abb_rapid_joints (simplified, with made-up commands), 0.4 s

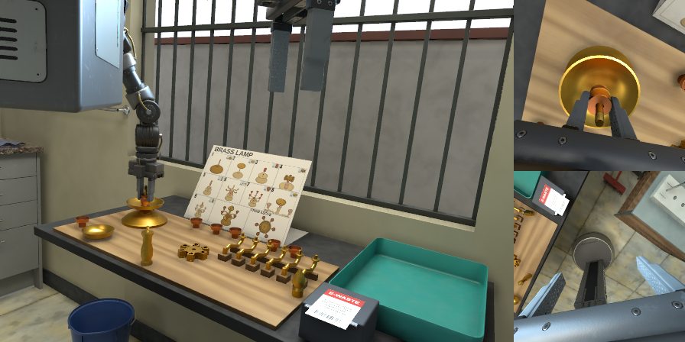R joints 122 27 -92 140 -75 28 -154, 350 -164 466, 0 0 -100, 0 -100 0, 110. L joints 69 97 -129 93 -30 0 -40, 156 679 98, 0 0 -100, 82 -58 0, 30. Torso joints 931. Camera 214 -571 437, 24 95 -18, 97 -23 8
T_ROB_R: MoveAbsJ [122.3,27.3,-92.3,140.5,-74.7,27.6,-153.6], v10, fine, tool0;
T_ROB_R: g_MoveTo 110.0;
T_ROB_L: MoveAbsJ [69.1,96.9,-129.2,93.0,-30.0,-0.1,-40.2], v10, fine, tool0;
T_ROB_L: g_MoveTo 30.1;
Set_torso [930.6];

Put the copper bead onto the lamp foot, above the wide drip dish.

T_ROB_L: MoveAbsJ [69.1,96.8,-129.2,92.9,-30.0,0.0,-40.2], v10, fine, tool0;
T_ROB_L: g_MoveTo 70.9;
